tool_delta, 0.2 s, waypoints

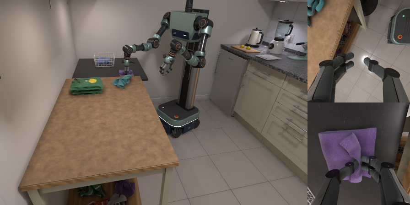R -237 639 1663, -10 98 15, 22 17 -96, 2, tips 0 -7 145, 12 12 146, -12 11 146. L 113 514 1367, -29 96 0, 78 23 58, 22, tips 0 20 145, 12 -19 146, -12 -19 146. Base. Camera 632, 3 50 87, 100 -5 0

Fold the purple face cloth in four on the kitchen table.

R500510498487500501520t500485500i500509500m500510500 L501499500500500500499t500500501i500499501m500500500 B500500500
